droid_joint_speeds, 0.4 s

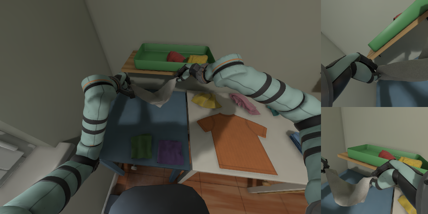R joints 65 62 -40 122 72 -72 111, 528 -90 1084, 17 63 -76, 99 -9 14, 0, tips 13 38 102, 18 45 105, 4 45 104. L joints 43 12 -10 123 38 -114 65, 553 123 1038, 43 -12 -90, -90 -2 -43, 0, tips 14 -35 103, 19 -47 105, 4 -46 104. Torso joints 233. Base. Head -3 41. Camera 149 -5 1354, 65 -4 -76, -5 -100 1

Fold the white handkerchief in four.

[0.69, -0.18, -0.35, -0.14, 0.39, -0.84, 0.16, 1.00, 0.000, 0.000, 0.000, 0.000, 0.000, 0.000, 0.000, -0.003, 0.000, -0.25, 0.07, -0.34, -0.07, -0.47, 0.37, 0.39, 1.00, 0.000, 0.000, 0.000, 0.000, 0.000, 0.000, 0.000, 0.000, 0.000, -0.002, 0.000, 0.000, 0.000, 0.00, 0.00]
